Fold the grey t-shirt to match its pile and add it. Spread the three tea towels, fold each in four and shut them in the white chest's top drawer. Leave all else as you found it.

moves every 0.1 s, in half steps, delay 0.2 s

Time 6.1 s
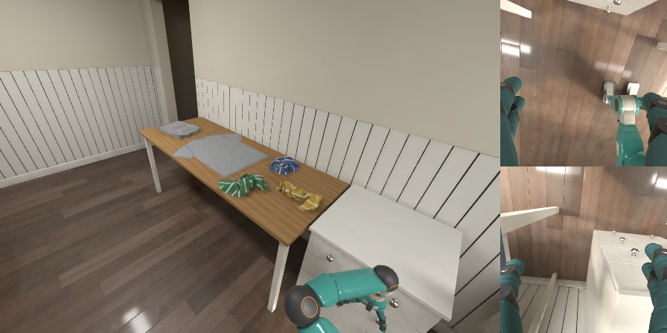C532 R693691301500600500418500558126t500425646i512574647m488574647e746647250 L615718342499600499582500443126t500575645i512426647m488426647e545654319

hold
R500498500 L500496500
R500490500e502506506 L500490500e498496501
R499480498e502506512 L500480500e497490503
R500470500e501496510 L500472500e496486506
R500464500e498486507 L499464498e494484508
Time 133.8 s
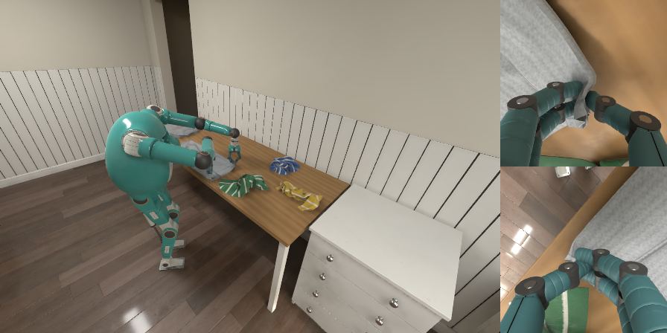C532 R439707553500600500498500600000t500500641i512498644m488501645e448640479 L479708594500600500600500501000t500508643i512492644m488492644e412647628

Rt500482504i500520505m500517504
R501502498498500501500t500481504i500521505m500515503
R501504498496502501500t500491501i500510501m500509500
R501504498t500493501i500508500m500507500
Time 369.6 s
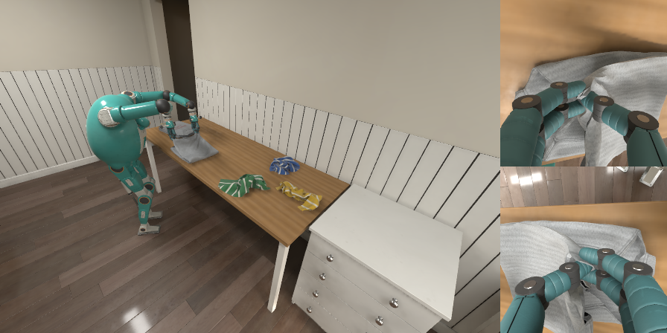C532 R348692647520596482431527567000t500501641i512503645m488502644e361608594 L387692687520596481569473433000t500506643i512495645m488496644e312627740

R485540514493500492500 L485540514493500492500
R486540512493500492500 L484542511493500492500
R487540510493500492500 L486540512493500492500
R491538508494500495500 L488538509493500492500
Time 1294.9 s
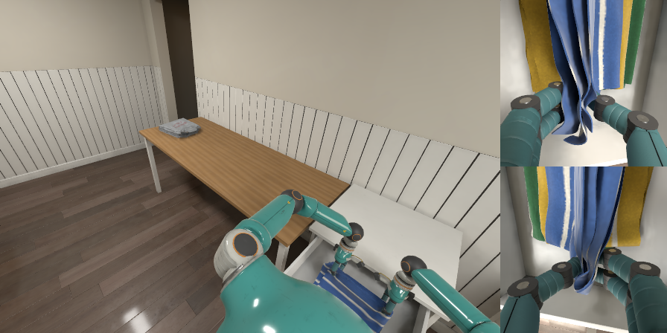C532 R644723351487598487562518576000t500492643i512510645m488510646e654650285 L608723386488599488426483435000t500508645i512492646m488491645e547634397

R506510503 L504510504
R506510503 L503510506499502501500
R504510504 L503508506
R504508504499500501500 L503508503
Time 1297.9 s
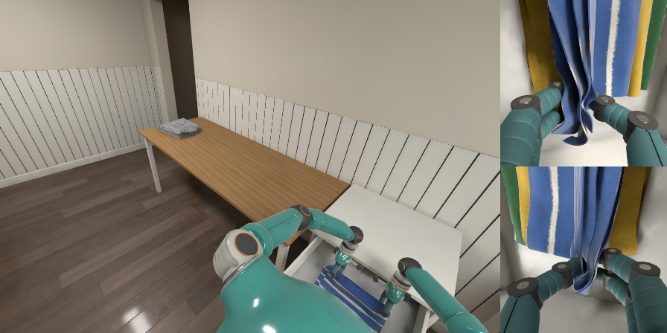C532 R647734355484597483561524575000t500492643i512510645m488510646e646655293 L611734389483597483427476436000t500508645i512492646m488491645e555644388

R501512501 L500512503499500501500
R503512500 L501512501
R503512500499500501500 L501512501
R501510501 L501510501
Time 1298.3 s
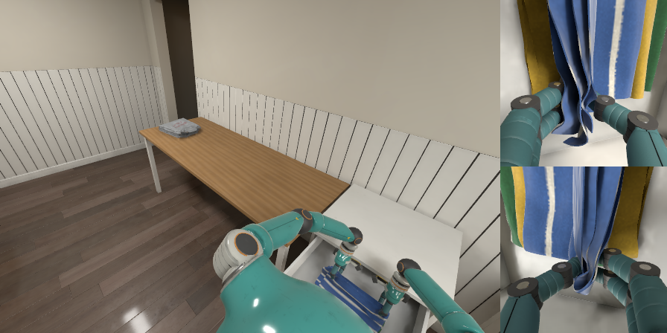C532 R647736355483597482561525575000t500492643i512510645m488510646e645656295 L611737389482597482427474436000t500508645i512492646m488491645e556647386

R501510501 L500510503
R501510501 L500510503499500501500
R501510501 L501510501
R503506500 L500506500
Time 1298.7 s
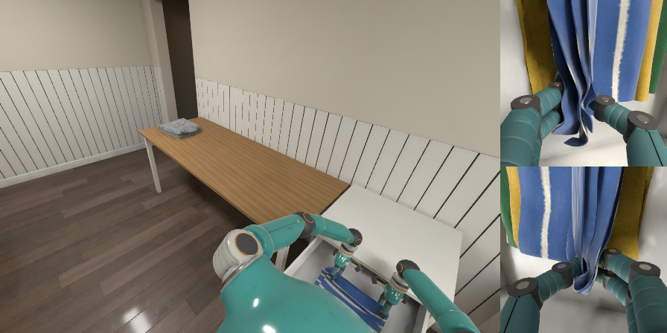C532 R647739355482597482561525575000t500492643i512510645m488510646e643657297 L611739390482597481427474436000t500508645i512492646m488491645e557649384

hold
R500500500 L499500501
hold
hold
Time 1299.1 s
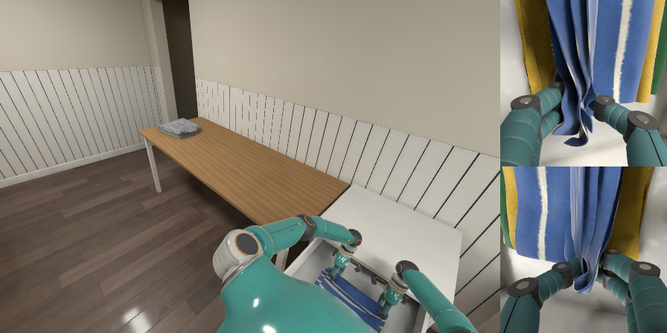C532 R647739355482597482561525575000t500492643i512510645m488510646e642657297 L611740390482596481427474437000t500508645i512492646m488491645e558650383

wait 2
R500502500501502499500t500508496i500493497m500493497 L500500503501498499500t500490495i500509496m500507497
R500502500501506496500t500500499i500499499m500498499 L499502504506496497500t500497498i500503498m500502499
R500502500504508493500t500491502i500506501m500506501 L499502504509492494500t500508500i500493500m500494501
R501502501506510492500t500492502i500505501m500504501 L500500506510490493500t500505500i500496500m500497501
R504504504507508490500t500488502i500509501m500509501 L503500506510492490500t500511501i500489500m500491501
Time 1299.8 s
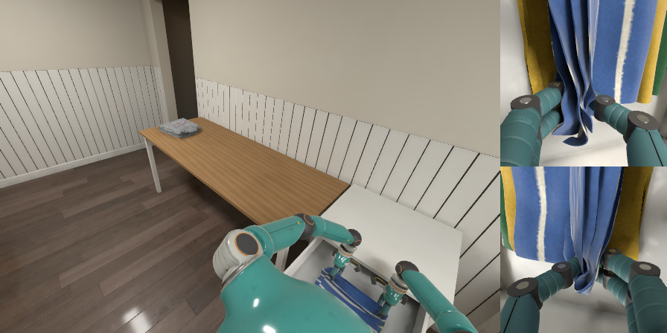C532 R647740355484597483564523574002t500491643i512510645m488510646e643657295 L611740390483597484428477434001t500509645i512491646m488490645e556648386

R503504506510506487500t500495501i500504501m500504500 L504502504512496489500t500505501i500496501m500496501
R503502506513504487500t500496500i500504500m500504500 L504502504512498489500t500505500i500495500m500495500
R506500506512502489500t500499500e517494480 L507500504512498489500t500502500e491480514
R507500507510500490500t500499500i500502500m500502500e513492487 L507500507512500489500t500502500i500498500m500497500
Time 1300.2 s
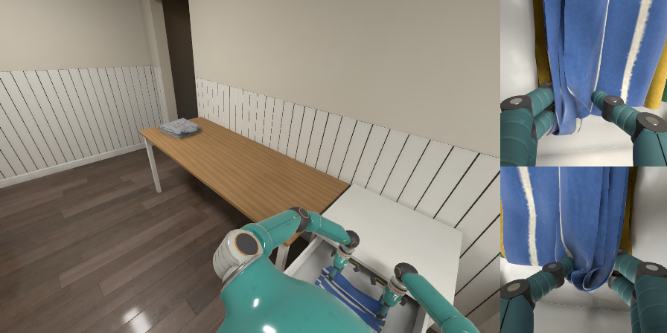C532 R648740356491599490569513571020t500481646i512518647m488517647e647658291 L612740392491599491430487429018t500518645i512483647m488483647e552645391

R507502507510500490500t500499500 L508502506510500490500
R507504507510500490500 L507502507509500492500i500499500
R507502507510500490500m500501500 L507500507510500490500t500501500i500499500
R507500507509500492500 L506500509510500490500
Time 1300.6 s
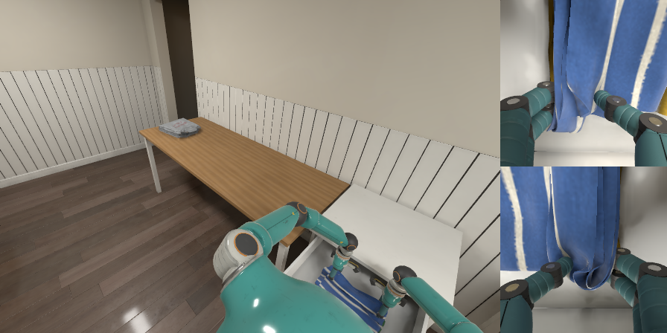C532 R650741358499600498570502571023t500480645i512519646m488519647e649657288 L614741393499600499430498428022t500520645i512481647m488481647e551642393

R507502507509500492500 L507502507509500492500
R510502507509500492500 L508502509509500492500
R507502507507500493500 L507502507507500493500
R507500507507500493500 L507500507507500493500
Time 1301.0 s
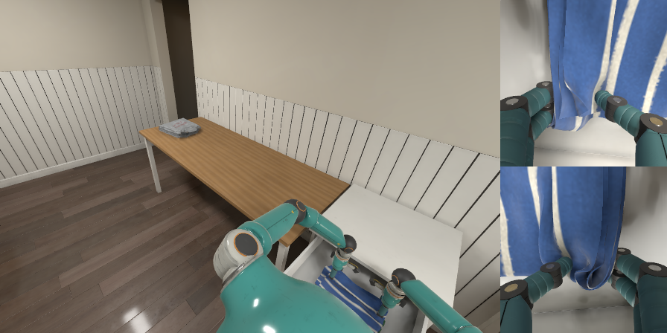C532 R651741360505600505570492571023t500479645i512519646m488520647e650657286 L615741395506600506430508429023t500521645i512480647m488481647e550641394

R507502507507498493500t500499500i500501500 L507500507507500493500i500499500
R507502507507500493500 L507502507507500493500
R507502507507500493500 L507502507507500493500
R507500507507500493500 L508500509507500493500
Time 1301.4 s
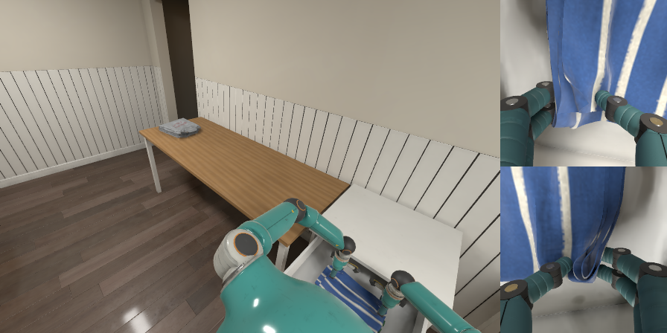C532 R653741362511599510569485571024t500479645i512520647m488520647e651657285 L617741397511599511431516429024t500521645i512480647m488481647e549640394

R507500507509500492500 L508500509507500493500
R507500507509500492500 L507500507509500492500
R507500507509500492500 L506500506509500492500
R507500507509500492500 L507500507509500492500
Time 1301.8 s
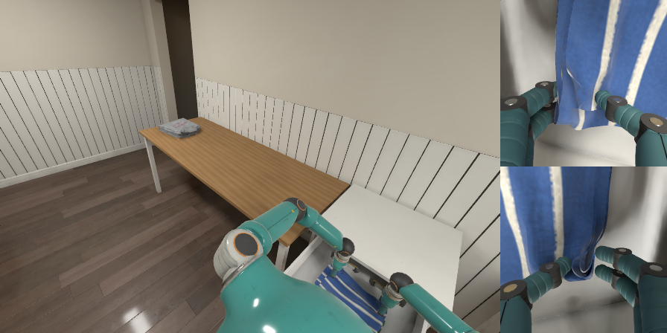C532 R655741363516597516568477570025t500479645i512520647m488520647e651658283 L619741399516597517432523430024t500521645i512480647m488481647e549639395

R507502507509500492500 L507500507509500492500i500501500
R507500507510500490500 L508500506510500490500
R507500507510500490500 L507500507510500490500
R507500507510500490500 L506502506510500490500
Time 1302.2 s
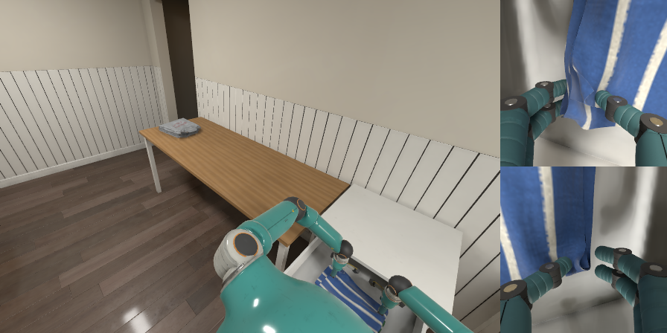C532 R657741365522595523566468568025t500479645i512520647m488520647e652659282 L620741400523595523434532432024t500521645i512480647m488481647e549639395

R507500507510500490500 L506502509510500490500
R507500507510500490500 L506500509510500490500
R508500506509500492500e501498499 L506500506509500492500
R504500504507500493500 L504500504507500493500
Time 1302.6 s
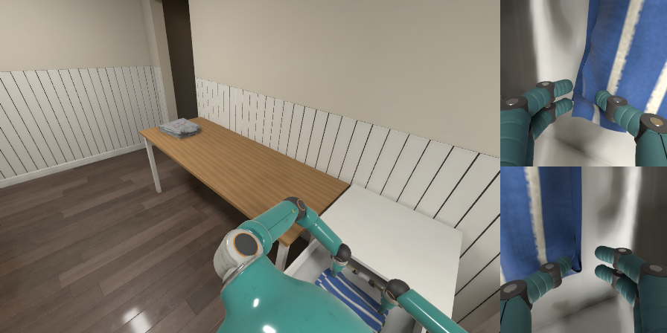C532 R658741367529591530564458565025t500478645i512520647m488520647e652660280 L622741402530591530437542435023t500521645i512480647m488481647e549639395

R504498504 L504498504
R501502501501498499500 L501500501501500499500
hold
hold
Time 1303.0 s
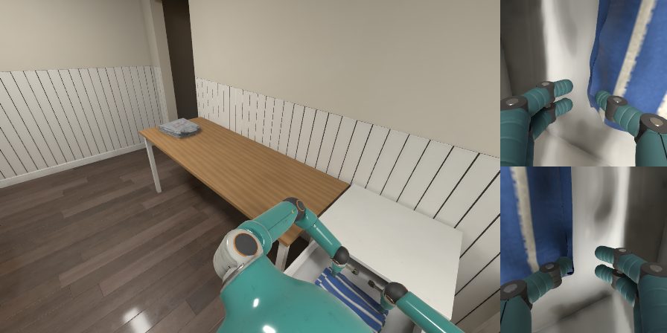C532 R659741368533588534562453563025t500478645i512520647m488520647e652660280 L623741403533588534439547437023t500521645i512480647m488481647e548640395

hold
R499498499 L500498500
R499492499 L500494500
R499488499 L499490499
R499488499 L499488499
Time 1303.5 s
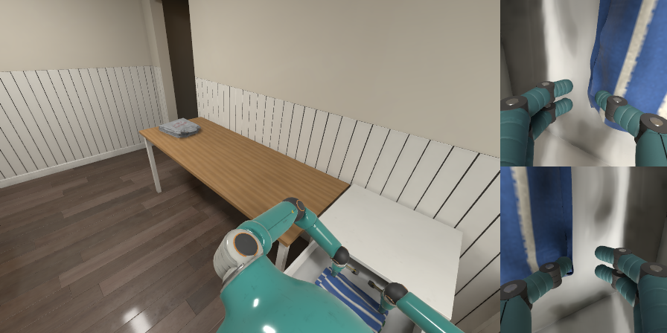C532 R659741368533588534561453563025t500478645i512520647m488520647e652660280 L623741403534588534439548437023t500521645i512480647m488481647e548640395

R497490497 L499488499
R497490497500502500500 L499488499501498501500
R497488497 L497490497
R497488497 L497490494499500501500
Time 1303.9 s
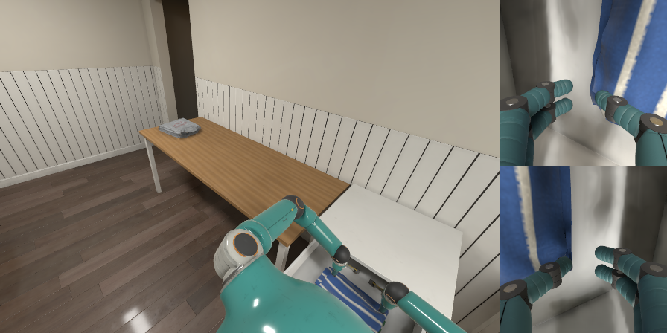C532 R659738367533588534561453563025t500478645i512520647m488520647e653658279 L623738403533588534439548437023t500521645i512480647m488481647e548638396

R499490499 L497490497
R499490499 L499490499
R497490497499500501500 L497490497
R496490496 L496490496499500501500
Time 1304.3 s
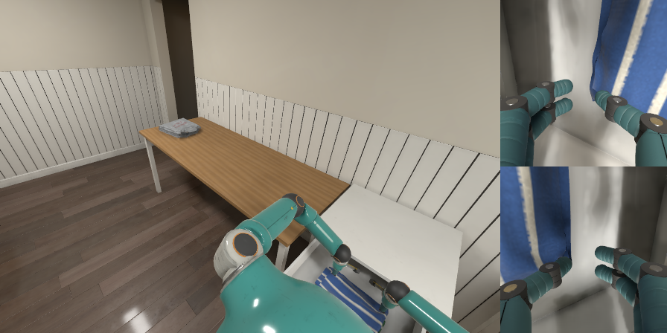C532 R658736367533588534562453563025t500478645i512520647m488520647e654657278 L622736402533588534439547437023t500521645i512480647m488481647e548636396

R496490496497500503500 L496490496497500503500
R496490496 L496490496
R494490497497500503500 L496490496497500503500
R494492494 L496492496
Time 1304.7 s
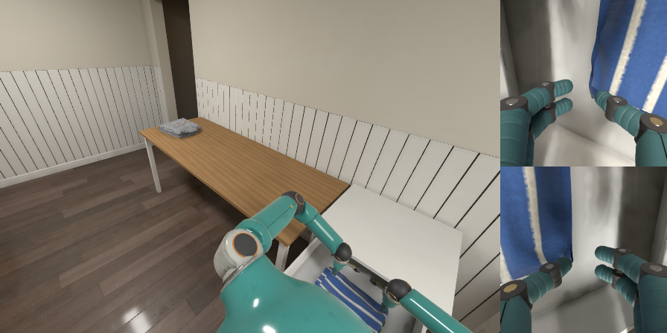C532 R657733366532589533562455564025t500478645i512520647m488520647e655656278 L621734401531589533438546436023t500521645i512480647m488481647e547634397

R496490496497500503500 L496490496497500503500
R496490496 L496490496
R496490496499500501500 L496490496499500501500
R494492494497500503500 L494494494497500503500e503486500
